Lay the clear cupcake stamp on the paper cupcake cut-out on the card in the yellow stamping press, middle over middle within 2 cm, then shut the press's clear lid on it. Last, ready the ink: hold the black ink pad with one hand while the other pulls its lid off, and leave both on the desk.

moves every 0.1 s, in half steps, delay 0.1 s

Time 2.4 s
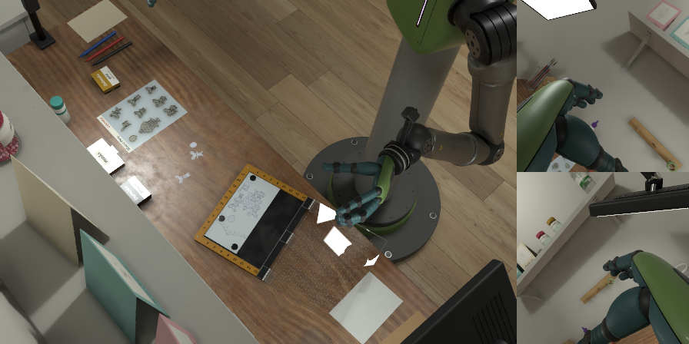C561 R462759503521496402405478480096t515488623i521606624m504606625r487607622l472604602e533811601 L544776393402506483484520597096t515512623i521394624m504394625r487393622l472396602e646833454

hold
Rm500498500
Ri498500500m500481499r500489501l500498501
Ri496500500m500456485r500458494l502476507
Ri495500500m502445462r502437467l506446496
Rm502459456r503449447l507439468
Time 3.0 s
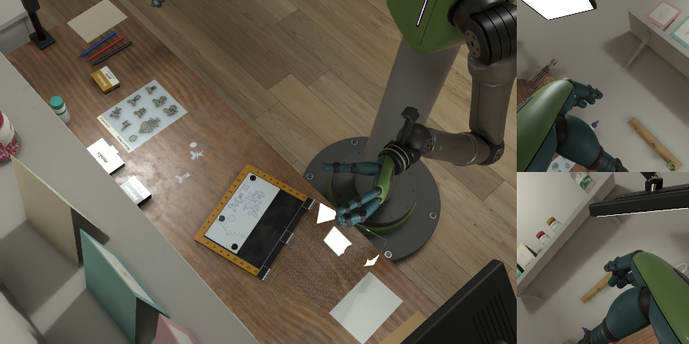C561 R462759503521496402405478480086t515488623i518605624m504572617r487577620l473589608e533811601 L544776393402506483484520597096t515512623i521394624m504394625r487393622l472396602e646833454

Ri498500500m502482469r502477457l505461455
Rl501489465
Rm500499494r500500496l500501484
Ri500499500m500500495r500501495
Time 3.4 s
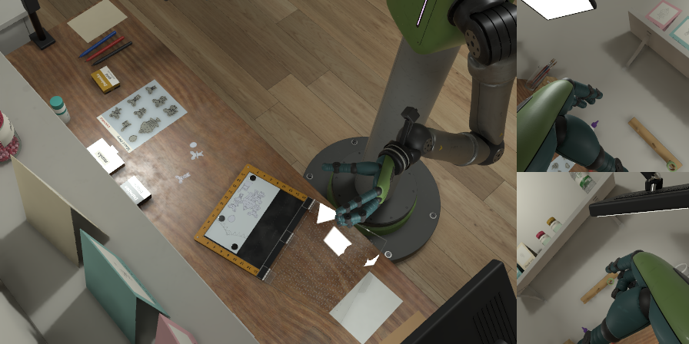C561 R462759503521496402405478480072t515488623i516605624m506543579r490540571l478538564e533811601 L544776393402506483484520597096t515512623i521394624m504394625r487393622l472396602e646833454

R499504499501502499500t500506501i500494501l501500497
R497512500506504497500t500511501i500489501
R496528499513510496500t500512501i500486498r500500499
R493542496518516493500t500511499i499486492
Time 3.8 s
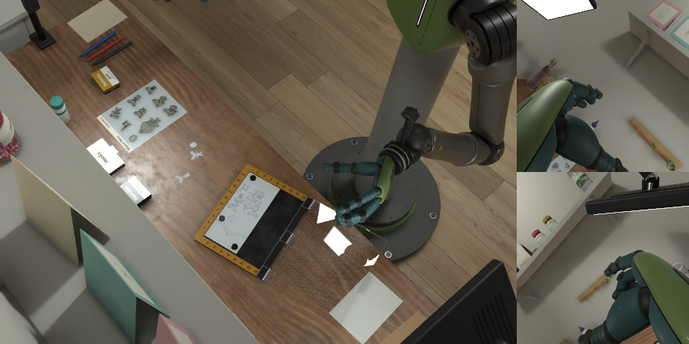C561 R462762503519499402404480482059t515496624i516596625m506544574r490541566l479539560e533810602 L544776393402506483484520597096t515512623i521394624m504394625r487393622l472396602e646833454

R490552493521520490500t500511493i500488487
R487558493525522488500t500512486i500495493
R486558495528522488500t500504493i500497493
R486560495528524488500t500502493
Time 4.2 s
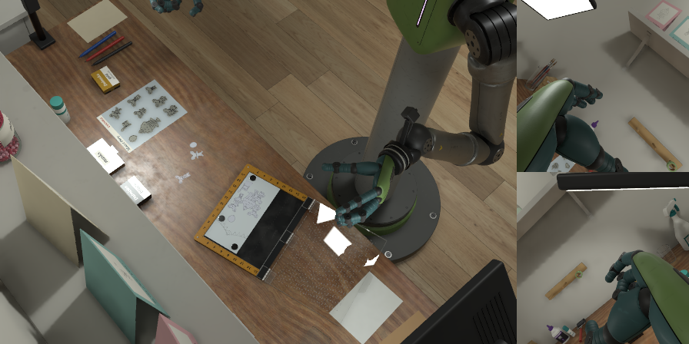C561 R459774502505515401401490494036t516511615i515582614m506544574r490540566l479539560e534810605 L544776393402506483484520597096t515512623i521394624m504394625r487393622l472396602e646833454

R487558493525524488500t500502498i500497498l500500499
R487558493525524488500t500509496i501494499m500500498r500500498l500501498
R484558493527522490500t500501497i500500499m501500500r500500499l500501500
R486560492528522488500m500500501r500500501
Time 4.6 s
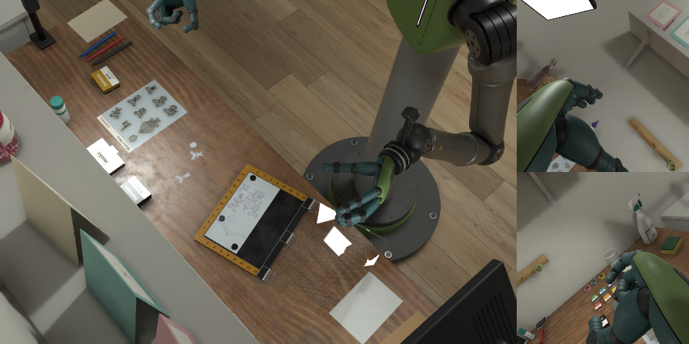C561 R455788501490534407401499510029t515516611i516577611m506544573r490540565l479539559e536815598 L544776393402506483484520597096t515512623i521394624m504394625r487393622l472396602e646833454

R486560492528524488500t500497499r500500501l500500501
R487558490525524488500i500501501
R487558490525522488500
R486560489528522488500
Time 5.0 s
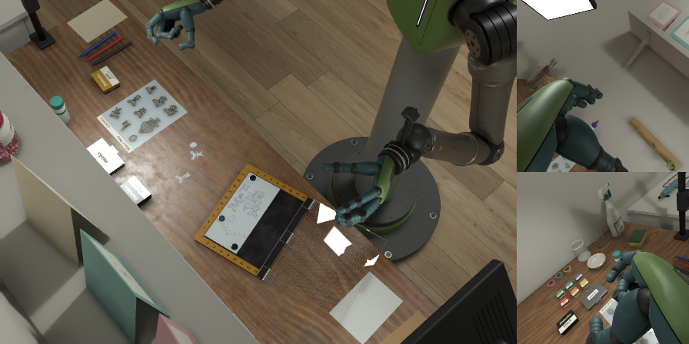C561 R452802499479553418404504527033t515514609i515580610m506544575r490540566l478539560e537818589 L544776393402506483484520597096t515512623i521394624m504394625r487393622l472396602e646833454

R484558490528522488500
R484560490525522488500
R484560490525524488500e488492455
R486560489528524488500e481486459
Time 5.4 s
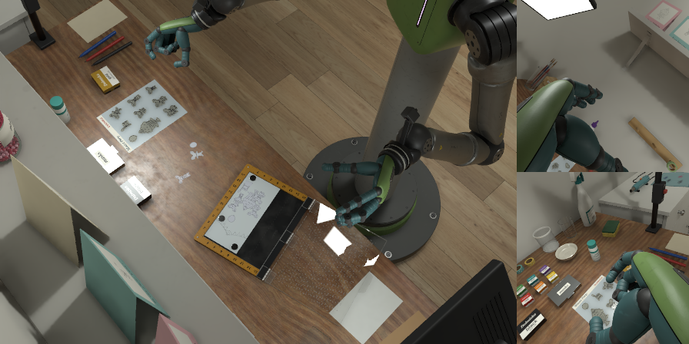C561 R448816498472570434410505544033t515514609i515580611m506544575r490540566l478539560e535818579 L544776393402506483484520597096t515512623i521394624m504394625r487393622l472396602e646833454

R487558487528522488500e470474468
R486562489527522487500e463464472
R483562489524520490500e468468467
R483562489520518491500e484478456
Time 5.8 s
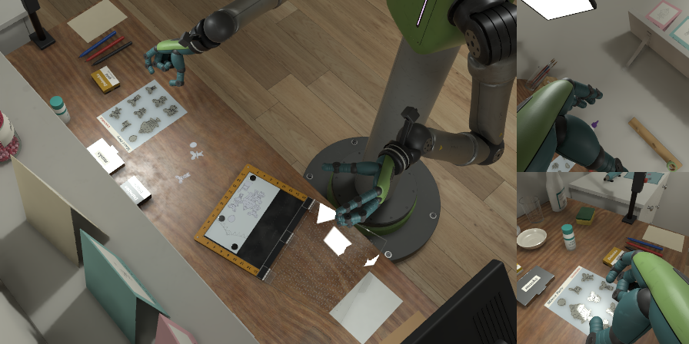C561 R445830496470584456420503559033t515514609i515580611m506544575r490540566l478539560e529813571 L544776393402506483484520597096t515512623i521394624m504394625r487393622l472396602e646833454

R483562486514512494500
R484564482507506496500
R486566480
R486562483
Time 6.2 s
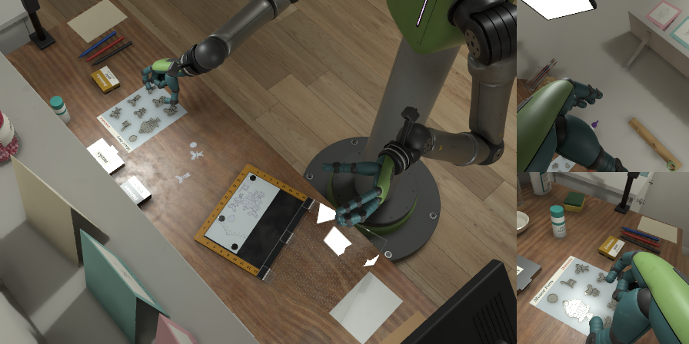C561 R441844493471589466425500566033t515514609i515580611m506544575r490540566l478539560e527809562 L544776393402506483484520597096t515512623i521394624m504394625r487393622l472396602e646833454

R487550487
R493534490
R497516494
R499506499
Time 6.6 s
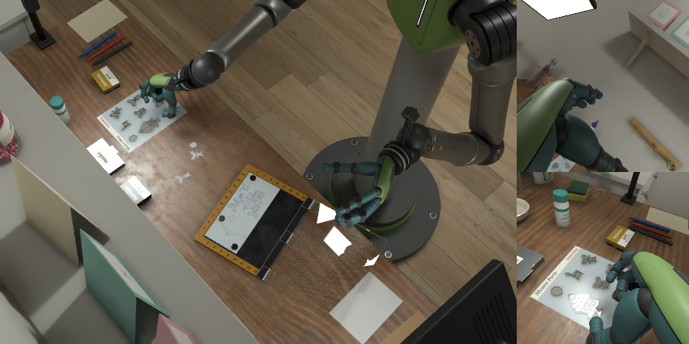C561 R439854490471589465424500565033t515514609i515580611m506544575r490540566l478539560e528809556 L544776393402506483484520597096t515512623i521394624m504394625r487393622l472396602e646833454

hold
hold
R499500499i500500499
R494508494t500502500i500498499m500500499
R489520492t500508499i501493498m500500497r500500498l501500498
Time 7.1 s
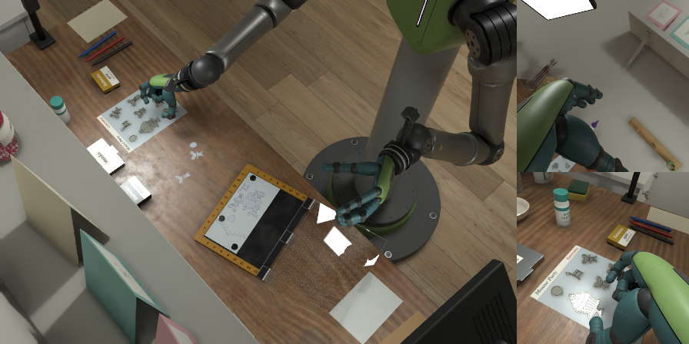C561 R439854490470589465424500566033t516514609i515580611m506544575r490540566l478539560e529809556 L544776393402506483484520597096t515512623i521394624m504394625r487393622l472396602e646833454

R481532488500500503500t500503500i500498500m500500499r500500499l501500500
R479540485t500507499i501493498m500500498r500500498l500500498
R481540485499500501500t500497499i500504499m500500502r500500501l500500501
R486538489e491472466
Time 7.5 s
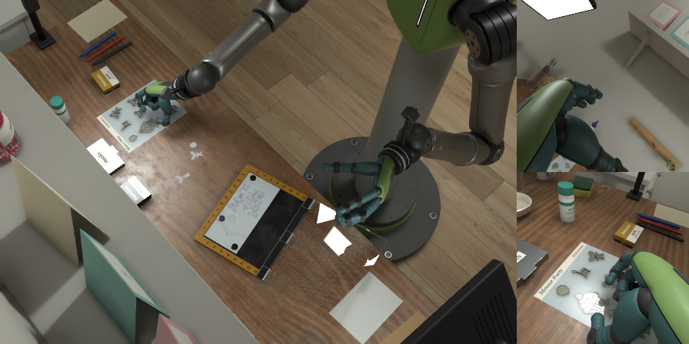C561 R435860488470589465424500565026t515519609i516575609m506544573r490540565l479539559e528805549 L544776393402506483484520597096t515512623i521394624m504394625r487393622l472396602e646833454

R491530494t500495499e491476478
R497518500e494488489
R500508500
R499502501
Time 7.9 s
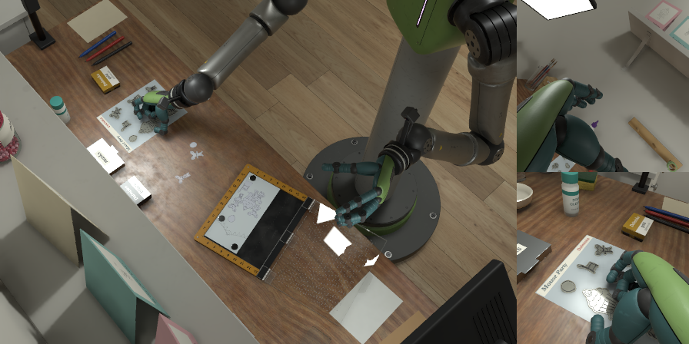C561 R433867486469588465424500566031t516515608i516579608m506544574r490540566l479539560e526801544 L544776393402506483484520597096t515512623i521394624m504394625r487393622l472396602e646833454

R500500500
hold
hold
R500504500
R500508500
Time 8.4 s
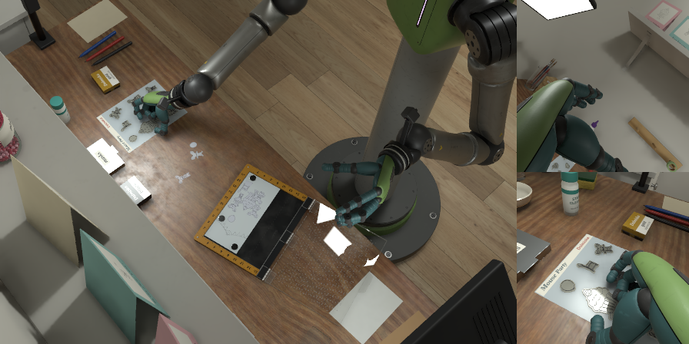C561 R433867486469588465424500566031t516515608i516579608m506544574r490540566l479539560e526801544 L544776393402506483484520597096t515512623i521394624m504394625r487393622l472396602e646833454

R500510500
R500508500e496492496
R500500500e499500501
Re504506501
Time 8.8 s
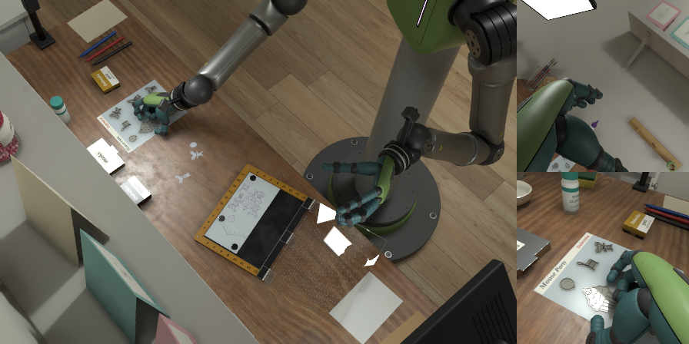C561 R433869486469588465424499566031t516515608i516579608m506544574r490540566l479539560e526800543 L544776393402506483484520597096t515512623i521394624m504394625r487393622l472396602e646833454

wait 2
R500500500i499499500
hold
Rt501503499i500497499
Rt500502500m500500499r500500499l500500499
Rt500504500i500496499m500500497r500500497l500500497
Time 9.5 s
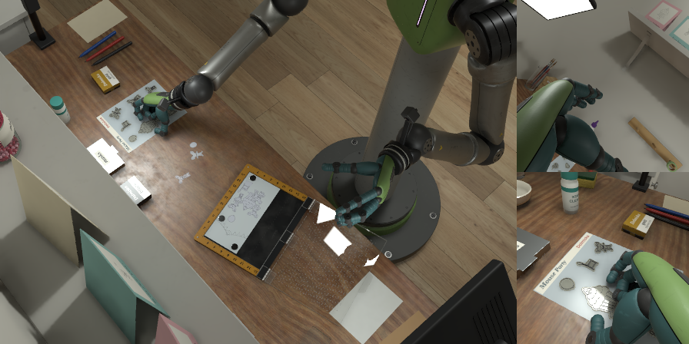C561 R433868486469588465424500566029t516516607i516577608m506544574r490540566l479539560e527800543 L544776393402506483484520597096t515512623i521394624m504394625r487393622l472396602e646833454

Rt500501499i500499500m500500499r500500499l500499500
Rm500500501r500500501l500500501
R500502500
hold
R499502499
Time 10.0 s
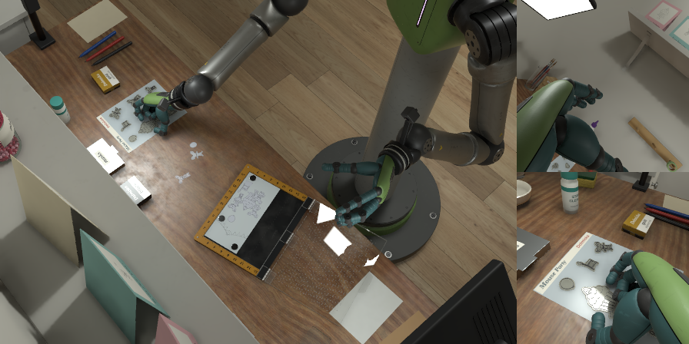C561 R433869486469588465425500566027t516518606i516576607m506544574r490540565l478539559e527800543 L544776393402506483484520597096t515512623i521394624m504394625r487393622l472396602e646833454

R500504500l501500500
hold
R500502500t500503500i500496500
Rt501504500i501495500
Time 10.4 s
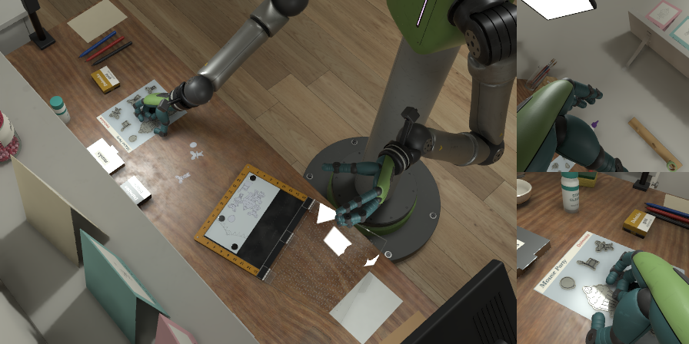C561 R433869486469588465424500565027t516518606i516576607m506544574r490540566l479539559e527800542 L544776393402506483484520597096t515512623i521394624m504394625r487393622l472396602e646833454

R500502500
Rt500503500i500501500
R500504500t499498500i500499500
Rt499500500i500497499m500500499r500500499l500500499
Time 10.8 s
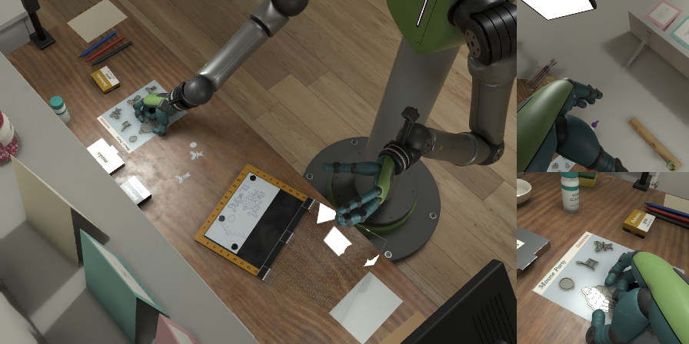C561 R433869486469588465424500566022t517521606i517573607m506544574r490540566l479539559e527800542 L544776393402506483484520597096t515512623i521394624m504394625r487393622l472396602e646833454

Rt500501500i501495499m500500497r500500497l500500497
R501502501t500502500
Rt500504499i501495499m500500497r500500497
Rm500500497r500500497l501501498
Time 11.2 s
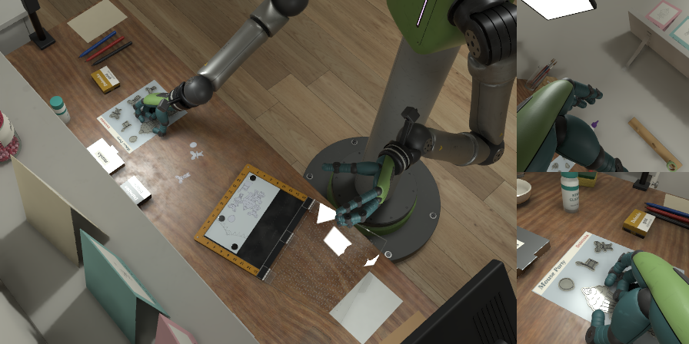C561 R433869486469588465424500566022t517521606i517572607m506544571r490540563l479539557e527800542 L544776393402506483484520597096t515512623i521394624m504394625r487393622l472396602e646833454

Ri500495499m500500497l501501498
R500502500m500500497r500500497l500501498
R500498500
R500490500m500500497r500501498l500500498
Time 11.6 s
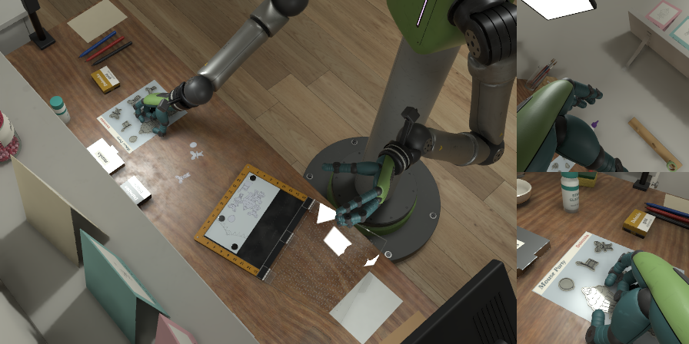C561 R433869486469588465424500566022t517521606i517572608m506544568r490540560l479541554e527800542 L544776393402506483484520597096t515512623i521394624m504394625r487393622l472396602e646833454

R500474500t500502499i501496499e489502526
R504464496m500500499r500502499
R520462486500498500500m500500501r500501501l500500501
R538464470500494500500i500496499m500500502
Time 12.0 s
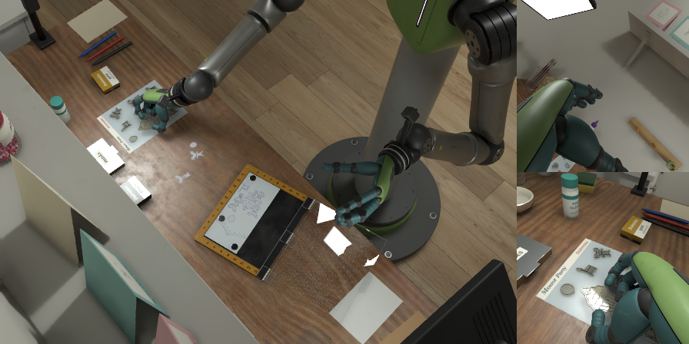C561 R434863486469588465424500566022t517521606i517572608m506544566r490542558l479540553e525801546 L544776393402506483484520597096t515512623i521394624m504394625r487393622l472396602e646833454

R559474454500490500500t499501500
R574482441500488500500
R581484436500488500500
R580484435500488500500t500502499e518516493
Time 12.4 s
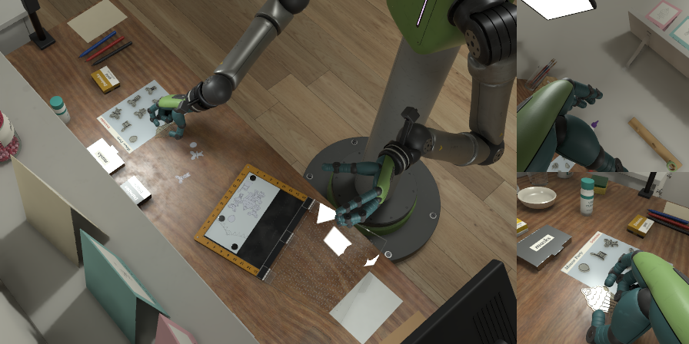C561 R448858475472588463420500560022t516521607i517571608m506544567r490542560l478541554e528806549 L544776393402506483484520597096t515512623i521394624m504394625r487393622l472396602e646833454

R578486437500488500500e506504494
R580486438499486499500e500496492
R580490438499486499500r500500501e493488487
R580496435500486500500l501500501e487478479
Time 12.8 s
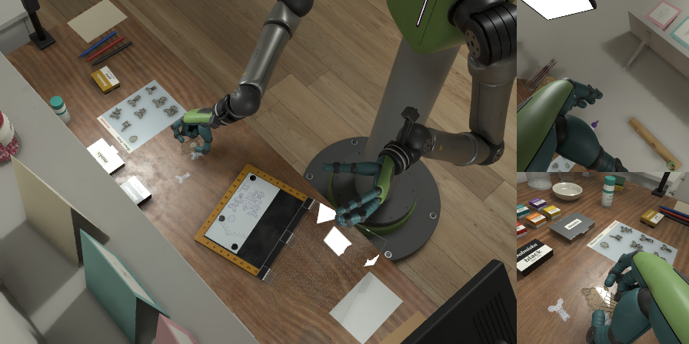C561 R465855461476588460414500552022t517521607i517571608m506544567r490542560l478541554e531807548 L544776393402506483484520597096t515512623i521394624m504394625r487393622l472396602e646833454

R578502437500488500500e488472472
R580506438499488499500e491468463
R578508439500488497500e495466459
R580510438501488499500e505470452
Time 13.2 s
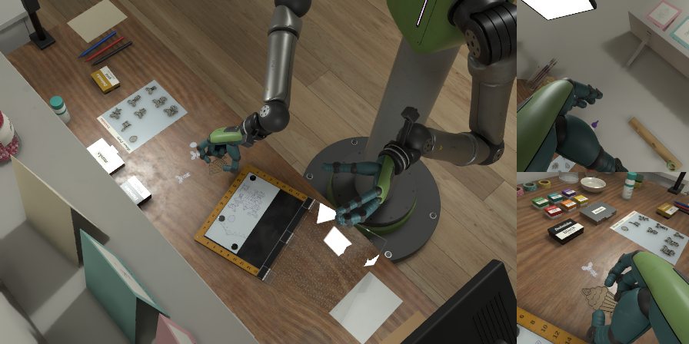C561 R483855447479588457410500544022t517521607i517571608m506544567r490542561l479541555e528802542 L544776393402506483484520597096t515512623i521394624m504394625r487393622l472396602e646833454

R578510437500486500500e520486450
R574508441500488500500e532498456
R559506454501490499500
R542504468501494499500
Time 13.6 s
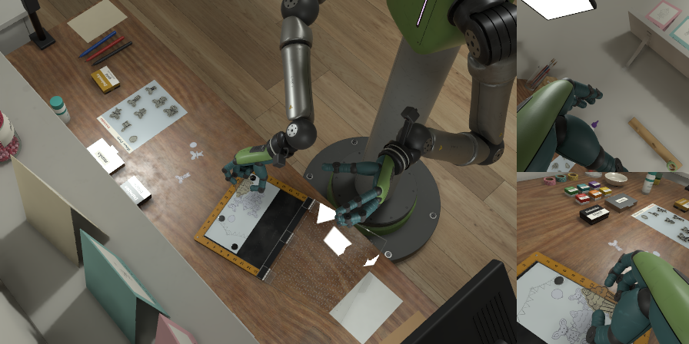C561 R500857434483588456406499535022t517521607i517571608m506544567r490542561l479541555e532798531 L544776393402506483484520597096t515512623i521394624m504394625r487393622l472396602e646833454

R520502486
R504500496
hold
hold
R497508500499498499500
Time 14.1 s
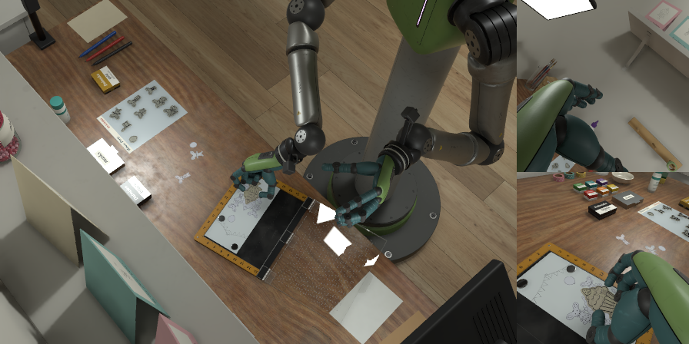C561 R504858431484588456406500534022t517521607i517571608m506544567r490542561l479541555e536798527 L544776393402506483484520597096t515512623i521394624m504394625r487393622l472396602e646833454

R493520499499496499500
R493528499
R497530497499498501500
R499526499
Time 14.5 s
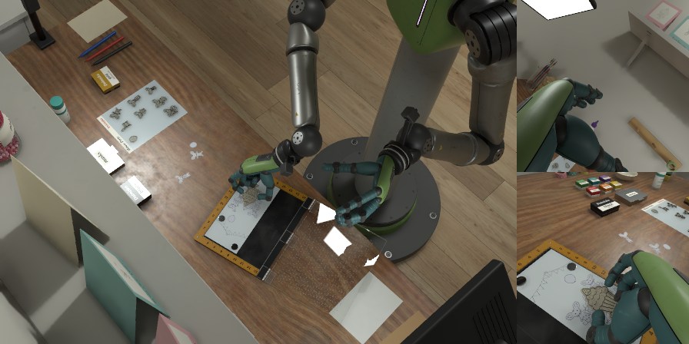C561 R503861430485588455405501532022t517521607i517571608m506544567r490542561l479541555e537799527 L544776393402506483484520597096t515512623i521394624m504394625r487393622l472396602e646833454

R499518499
hold
hold
hold
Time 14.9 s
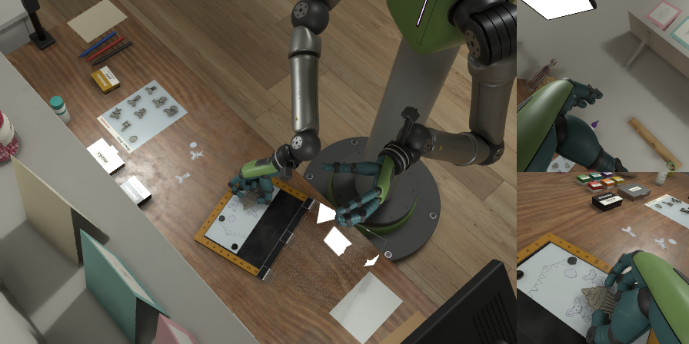C561 R502865430485588455405500532022t517521607i517571608m506544567r490542561l479541555e539801526 L544776393402506483484520597096t515512623i521394624m504394625r487393622l472396602e646833454

Re493490496
Re486478492
R500500500e483472489
Re483470489
